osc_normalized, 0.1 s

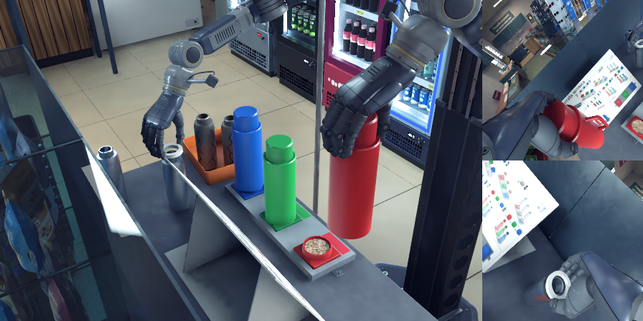R 664 -240 186, 0 0 -100, 89 45 0, 49, tips 15 13 124, 21 78 125, 4 77 126, -12 71 122, -28 73 109. L 507 273 425, 0 0 -100, -98 18 0, 68, tips 17 -5 125, 21 -89 126, 4 -88 125, -12 -82 121, -28 -84 109. Base. Camera 955 801 844, -35 -75 -55, -89 45 -6

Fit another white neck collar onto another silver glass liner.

[-0.003, 0.000, -0.019, 0.000, 0.000, 0.000, 0.28, 0.000, 0.000, 0.000, 0.000, 0.000, 0.000, 0.000, 0.000, 0.000, 0.000, 0.000, 0.000, 0.000, 0.000, 0.000, 0.000, 0.000, 0.000, 0.000, 0.000, 0.000, -0.12, 0.000, 0.000, 0.000, 0.000, 0.000, 0.000, 0.000, 0.000, 0.000, 0.000, 0.000, 0.000, 0.000, 0.000, 0.000, 0.000, 0.000, 0.000]
